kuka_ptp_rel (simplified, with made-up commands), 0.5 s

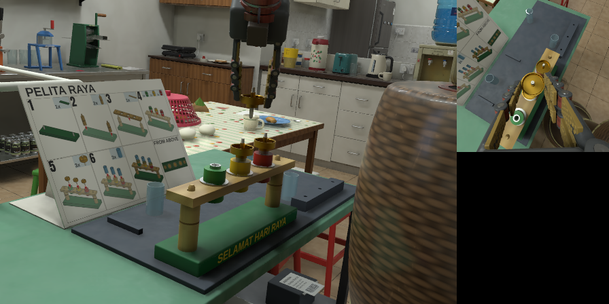R joints -17 -10 54 112 -71 32 -44, 455 -16 305, 31 -43 -84, -81 -59 1, 43. Torso joints 423. Camera -76 680 410, 62 -75 -25, -75 -65 9

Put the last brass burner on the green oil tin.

PTP_REL {A1 -11.25, A2 4.22, A3 3.99, A4 -5.16, A5 -0.50, A6 0.74, A7 6.60}
GRIP(34.1)
SET_torso({t1 -1.2})
